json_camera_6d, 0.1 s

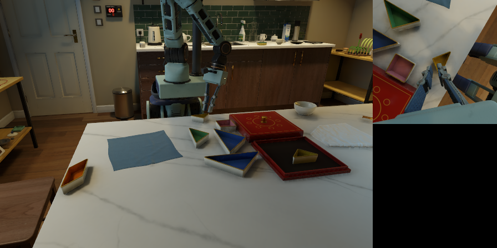R 104 -80 1201, -21 95 22, -82 -29 49, 17. Base. Camera 477, 0 -92 -40
{"arm": {"position": [0.104, -0.080, 1.201], "rotation": [-0.532, 0.073, -0.844, -0.820, -0.294, 0.492], "gripper": 0.017}, "base": [0.000, 0.000, 0.000]}

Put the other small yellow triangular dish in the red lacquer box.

{"arm": {"position": [0.104, -0.085, 1.206], "rotation": [-0.624, -0.005, -0.782, -0.743, -0.309, 0.594], "gripper": 0.017}, "base": [0.000, 0.000, 0.000]}
